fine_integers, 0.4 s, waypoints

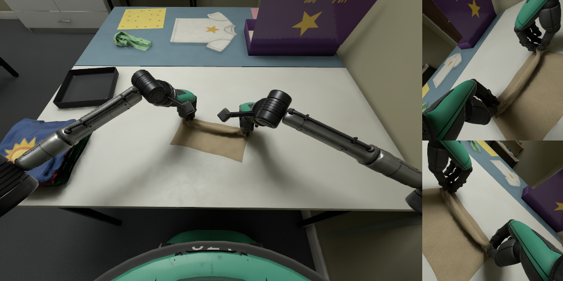R 474 -109 813, -5 -1 -100, 99 10 -5, 0, tips 15 42 123, 18 56 125, 4 55 125, -13 50 122, -28 52 109. L 525 81 813, -4 2 -100, -83 56 4, 0, tips 14 -45 122, 23 -53 126, 4 -53 125, -13 -47 121, -28 -49 109. Base. Head 0 51. Camera 121 0 1298, 54 0 -84, 0 -100 0
47437,-10891,81339,-20892,-23056,654,0,1484,4174,12268,1789,5566,12495,426,5489,12458,-1273,4957,12191,-2758,5172,10907,52469,8071,81316,14596,-27578,-574,0,1408,-4522,12206,2337,-5300,12602,371,-5333,12545,-1299,-4700,12127,-2752,-4877,10889,0,0,0,6,8918

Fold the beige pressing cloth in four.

46904,-10744,80770,-20850,-23019,727,78,1900,6653,11067,2010,3968,11852,490,4767,12146,-1273,4985,12191,-2740,5252,10907,51877,8266,80836,14588,-27531,-614,55,1903,-6892,10996,1926,-3481,11770,454,-4442,12112,-1299,-4693,12127,-2722,-5013,10889,7,-25,-1,6,8908
